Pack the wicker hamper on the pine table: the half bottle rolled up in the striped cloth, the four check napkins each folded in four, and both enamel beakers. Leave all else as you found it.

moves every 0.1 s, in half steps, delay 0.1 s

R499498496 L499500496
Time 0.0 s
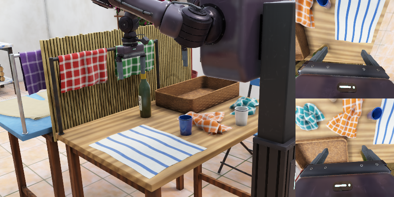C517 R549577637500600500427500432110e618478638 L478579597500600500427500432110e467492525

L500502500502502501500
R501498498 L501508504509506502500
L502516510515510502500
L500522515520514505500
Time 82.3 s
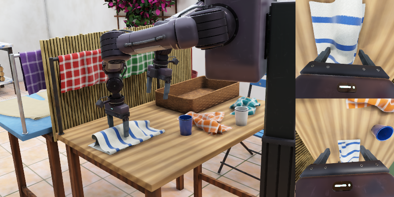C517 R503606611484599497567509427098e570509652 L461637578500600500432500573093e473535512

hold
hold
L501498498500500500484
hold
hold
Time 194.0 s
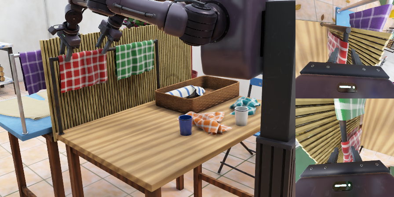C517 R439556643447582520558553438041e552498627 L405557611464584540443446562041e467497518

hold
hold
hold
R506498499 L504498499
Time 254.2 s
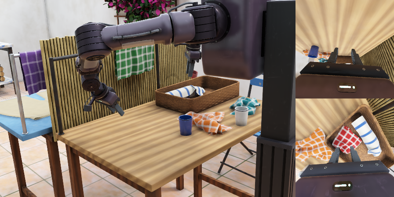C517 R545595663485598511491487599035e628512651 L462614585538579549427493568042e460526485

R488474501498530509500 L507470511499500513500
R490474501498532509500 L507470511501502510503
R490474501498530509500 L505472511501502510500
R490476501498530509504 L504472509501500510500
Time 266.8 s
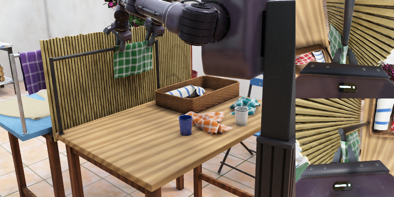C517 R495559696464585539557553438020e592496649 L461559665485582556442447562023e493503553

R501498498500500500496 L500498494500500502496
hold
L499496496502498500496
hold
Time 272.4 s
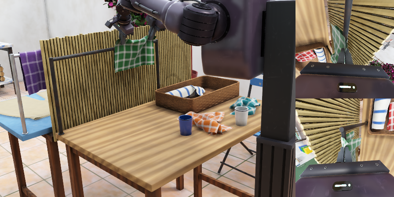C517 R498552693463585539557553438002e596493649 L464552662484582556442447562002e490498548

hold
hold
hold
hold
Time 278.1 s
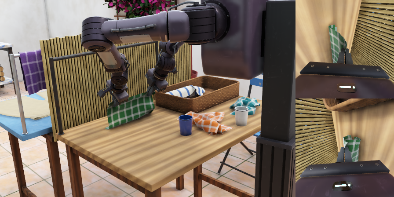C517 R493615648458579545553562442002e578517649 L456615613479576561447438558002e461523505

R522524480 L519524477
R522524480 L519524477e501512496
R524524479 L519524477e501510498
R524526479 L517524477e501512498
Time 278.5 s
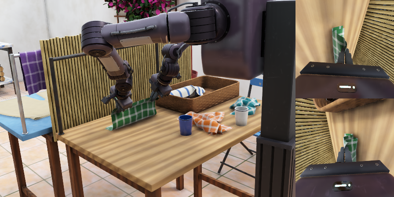C517 R497621643458579545553562442002e578520649 L460621608479576561446438558002e461526503

R522526480 L517526477e501514498
R522524482 L517526477e501514498
R524524479 L519524477e500514494
R524524479 L518524475e501514496
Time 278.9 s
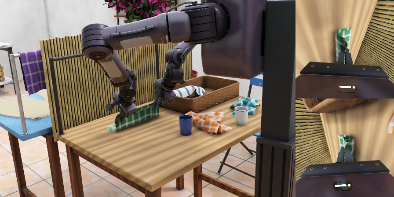C517 R502627639458579545554562442002e577524648 L464627604479576561446438558002e461528501

R523524478 L518522475e501512496
R523522478 L519522477
R524522479 L518522475e503522487
R524522479 L520522474e505532480
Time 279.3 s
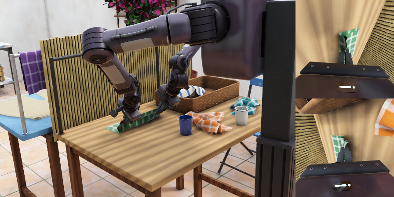C517 R506632634458579545553562442002e577527648 L468632599479576561446438558002e461531500

R523522478 L519522477
R522520480e504522499 L517520477
R519518485e508524498 L514516482
R514512490e511520501 L511510487
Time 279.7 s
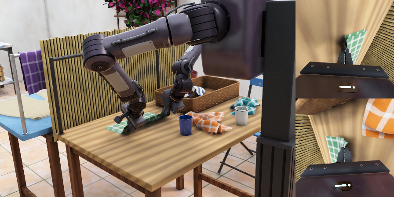C517 R510637630458579545554562442002e577531647 L472637594479576561446438558002e462536496

R509504494
L501500496
hold
hold
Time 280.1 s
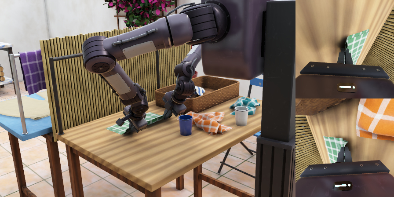C517 R512639628458579545553562442002e578534647 L474639593479576561446438558002e462537496

R504498499500500500510 L499498496500500502510
R506498499500500500514 L501496496500500502514
R507496496 L502494493
R507494496500500500518 L502492493500498500518
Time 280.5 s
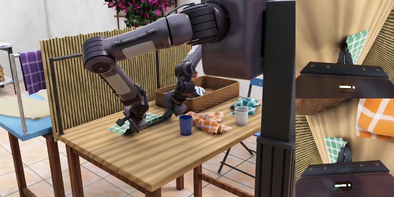C517 R512639628458579545553562442002e578534647 L474639593478576562447438558002e462537495

R510492491 L508492492
R511492487500500500510 L513490488
R516490483 L516490483
R518486481 L520488480500500500504
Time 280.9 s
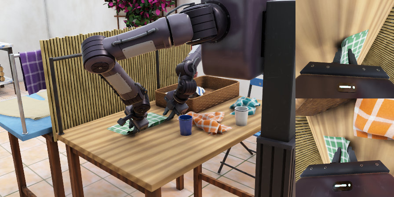C517 R514637626458579545553561442022e579534648 L476637590478576561446438557020e462536494

R519480479 L522480480e501500479
R518474481500500500505 L518472481
R509472487495500497500 L508472483498502499500
R500470494490500492505 L500474484495502495504
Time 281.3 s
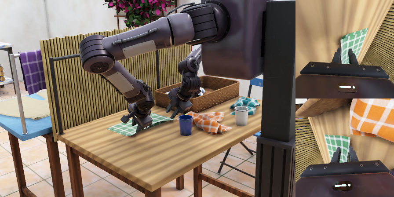C517 R518632622458579544554561442027e582535648 L479633586478576561446438558024e462535488

R493460496482496488500e510472508 L495466479490500492500
R489452497478494485505 L491456473489498488500
R486454495481490484500 L489458472489500488500
R486464495488484485504 L489464472489500490503
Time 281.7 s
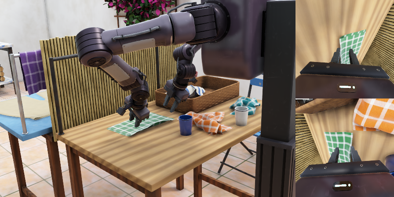C517 R516624621465588531561547436037e585530651 L478625581484581556442446562028e461529483

R483478498493478487500 L488472476492500494500
R482492501497472488503 L488480478493500496500
R482498503501470487500 L488484478493500496500
R482498501501470487504 L486484479495500495500
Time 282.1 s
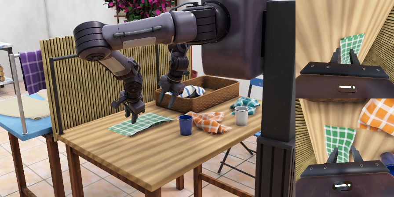C517 R512620621470593521576537447044e585525651 L475619576488586550440453565031e462524477

R484496500501470489500 L486484479495500495500
R484496500501470489503 L488484478495500495503
R484498500501470489500 L488484478495500495500
R484496502501470489504e478486493 L488484478495500495504
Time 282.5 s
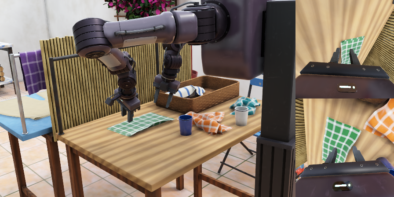C517 R508620621474595516590530467051e582523650 L471616571491588547438458567031e463522473

R484496502499470488500e475484492 L486484479495500497500
R484496502499470488503 L487484481495500497506
R484498502501470489500 L489484480495500495500
R484498502501470489504 L488482478497500495500e503484489
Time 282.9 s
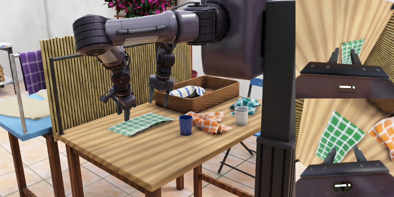C517 R503619622480597510597521490058e577521648 L468613567494590544437463568037e464520468

R484496502501470489500 L488484478495500495500
R484496502501470489503 L489484480495500495500
R485496504501470489500 L488484478495500495500
R485496504501472489503 L486482479495500495503
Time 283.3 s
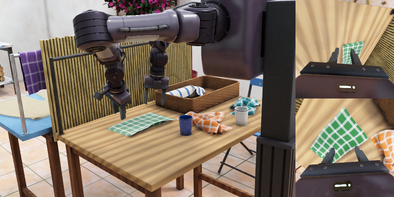C517 R499619622487599507598512513065e571519645 L465609562498592540435468569037e465517465

R486496502501472489500 L489482480495500497500
R486498502501472489500 L489486480495500497500
R490498502500478492500 L492488486497500497500
R495498503500486494500 L496490491497500497500
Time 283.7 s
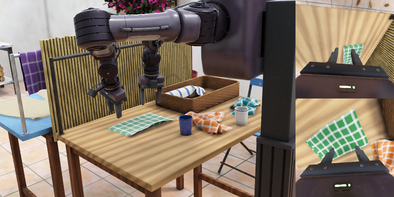C517 R495618623494600506594504534068e564517641 L461606557500593537435472570040e466516462

R499498502501492498500
R502498500500498500503
hold
hold
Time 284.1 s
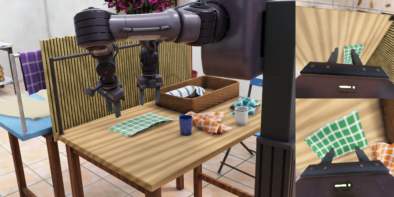C517 R495618623496600505592502539068e562517640 L461605557502593536434474571040e466515461

hold
R502498500500500500503
L502498500
hold
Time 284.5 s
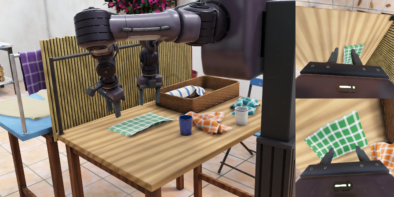C517 R494618623496600505592502539071e562517640 L461605557502593536434474571040e466515461

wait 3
R505500503
R505500505
hold
hold
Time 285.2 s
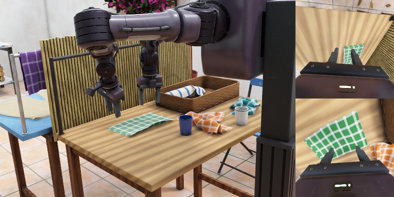C517 R495618624496600505592502538071e562517640 L461605557502593536434474571040e467515461

hold
R498506499500494500500
R491514496498486499500
R484522494497480497500
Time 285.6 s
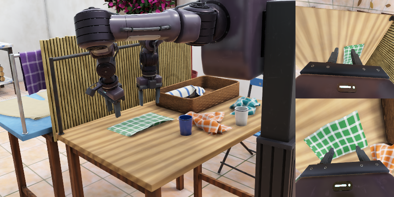C517 R494620623496600505591502542071e561517639 L461605557502593536434474571040e467515461

R477530491497474497500
R475534490497472497500
R475534492497472497500
R480536493497476497500
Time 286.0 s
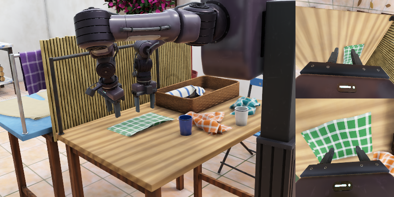C517 R488627622498600502581500559071e555521634 L461605557502593536434474571040e467515461

R484538494498482499500
R488542495498490500500
R493542496500496500500
R498534499500498500500
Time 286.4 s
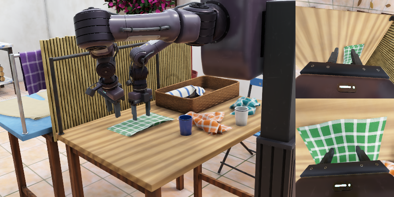C517 R484636620500600500574500568071e549527627 L461605557502593536434474571040e466515461

R498522499
R500510500
hold
hold
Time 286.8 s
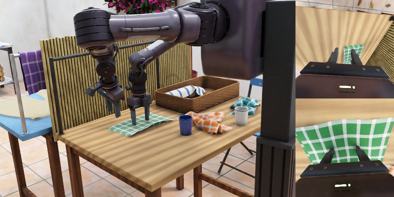C517 R483640620500600500573500568071e547531624 L461605557502593536434474571040e466515461

hold
R504502501
R504504499
R504506499
R504504501
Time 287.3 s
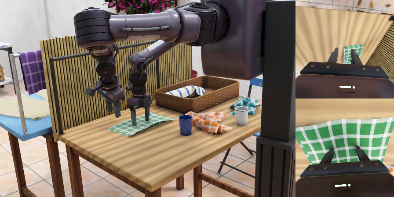C517 R483641620500600500573500568071e547531624 L461605557502593536434474571040e466515461

R504504499
R504506499500500500490
R504506501500500500490
R504506501500500500490
